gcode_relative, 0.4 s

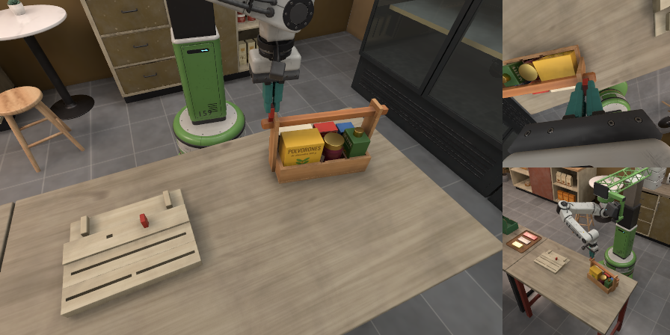R 624 128 213, -1 0 -100, -6 -100 0, 9. Base. Camera 1107 -31 571, -64 15 -75, 23 97 -1

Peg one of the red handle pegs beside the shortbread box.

G91 G1 X0.0 Y-0.2 Z-14.5 A0.1 B0.2 C0.0 S0.3
